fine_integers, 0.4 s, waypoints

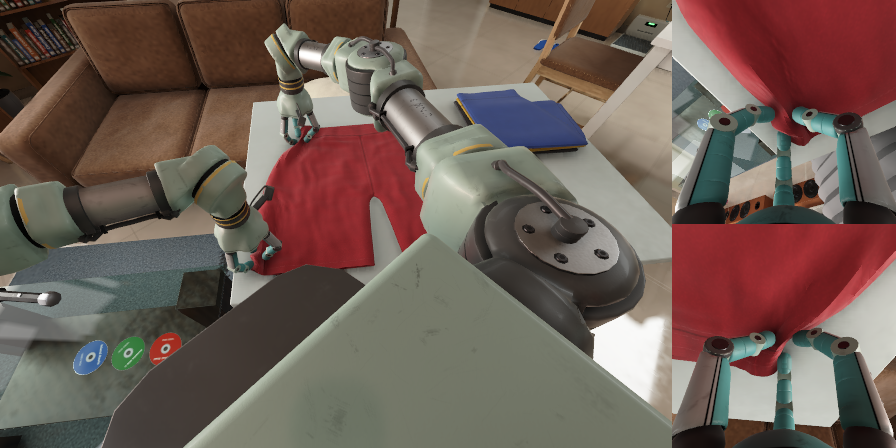R 630 -409 13, 0 0 -100, 82 57 0, 24, tips 0 -20 144, 17 10 144, -17 10 145. L 382 -104 14, 0 -1 -100, -64 -77 0, 25, tips 0 20 144, 17 -11 145, -18 -11 145. Base. Head -41 56. Camera 65 -62 531, 42 -36 -83, -66 -75 -1
63034,-40889,1334,14475,27856,-25,2390,0,-1993,14383,1740,994,14432,-1697,1036,14502,38208,-10420,1403,29514,-10627,51,2472,0,1959,14438,1747,-1075,14502,-1808,-1062,14475,0,0,0,-7218,9780

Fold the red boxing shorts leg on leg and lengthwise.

62595,-41255,1057,14468,27858,1,2094,0,-2062,14480,1573,913,14432,-1498,886,14402,37811,-10793,1125,29546,-10648,8,2042,0,1862,14527,1511,-846,14499,-1501,-919,14477,-3,10,-1,-7215,9780
